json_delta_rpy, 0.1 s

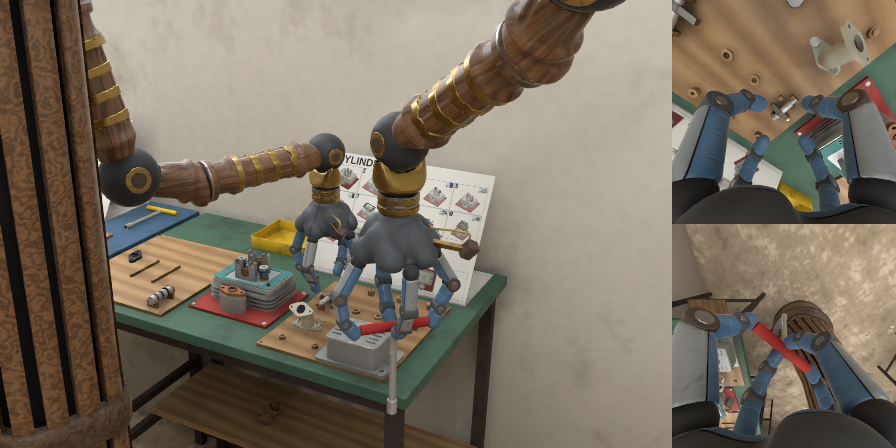R 314 -352 239, 0 0 -100, -91 42 0, 103, tips 0 -61 178, 14 0 178, 0 61 178, -13 0 178. L 578 114 70, 1 0 -100, -94 -34 0, 74, tips 0 47 179, 46 0 179, 0 -46 178, -46 0 178. Base. Camera -438 -1083 807, 61 70 -36, 75 -66 0

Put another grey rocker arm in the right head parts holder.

{"right": {"grip": 0.45}, "left": {"position": {"x": 0.5, "y": 0.1, "z": 10.2}, "grip": 0.37}}
